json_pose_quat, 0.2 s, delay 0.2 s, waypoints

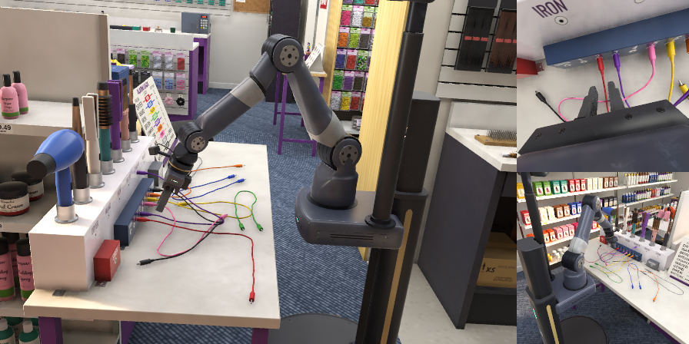R 584 178 81, 39 4 -92, 9 -100 0, 22. Base. Camera 350 1421 661, -3 -94 -35, -100 0 7
{"arm": {"position": [0.584, 0.178, 0.081], "rotation": [0.010, -0.979, -0.045, -0.199], "gripper": 0.022}, "base": [0.000, 0.000, 0.000]}

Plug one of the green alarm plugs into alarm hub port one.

{"arm": {"position": [0.514, 0.158, 0.091], "rotation": [0.056, -0.938, -0.291, -0.179]}, "base": [0.000, 0.000, -0.001]}
